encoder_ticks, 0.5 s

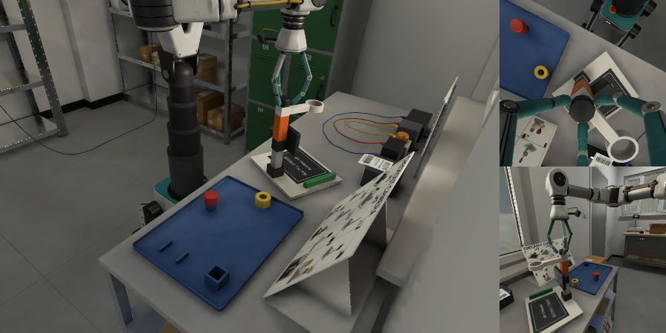R joints 93 28 -87 92 -88 93 153, 508 -25 1032, 0 1 -100, -2 100 1, 41, tips 0 -27 200, 22 13 200, -24 13 199. Torso joints 401. Base. Camera 995 -804 1407, -50 65 -56, 77 64 6
3102,2371,1055,3098,1042,3108,3790,41,0,-27,200,22,13,200,-24,13,199,401,0,0,2048

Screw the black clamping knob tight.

3092,2372,1067,3099,1035,3116,2992,46,0,-30,200,26,15,200,-26,15,199,401,0,0,2048
